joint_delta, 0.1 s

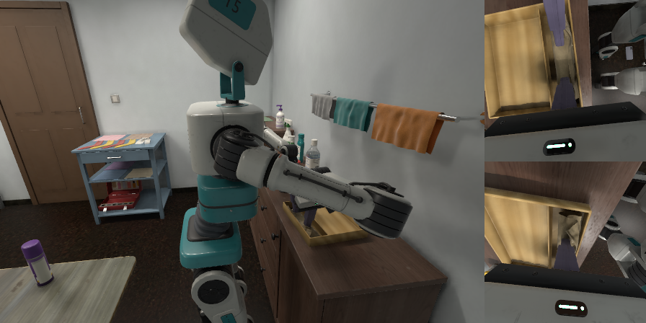R joints 73 31 -100 116 -115 61 -3, 354 -2 36, 6 34 -94, -100 -4 -7, 0. L joints 67 52 -94 124 -111 60 -14, 348 106 35, 5 -34 -94, -100 -6 -3, 0. Torso joints 396. Base. Camera -10 -725 588, 14 93 -35, 99 -15 -2

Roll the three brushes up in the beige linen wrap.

R499498500493503498494500 L500498501494503499496500
